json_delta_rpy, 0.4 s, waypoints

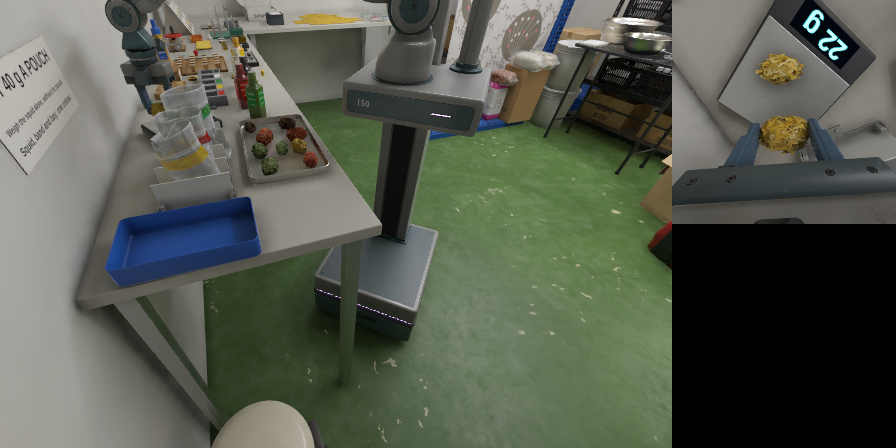R 346 -604 907, 0 -1 -100, -40 92 -1, 57. Base. Camera 938 191 1236, -69 -30 -66, -40 92 0

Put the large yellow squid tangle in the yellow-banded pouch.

{"arm": {"position": {"x": 16.6, "y": 32.7, "z": 89.5}, "rotation": {"roll": -0.1, "pitch": -0.1, "yaw": 13.2}, "grip": 0.51}}
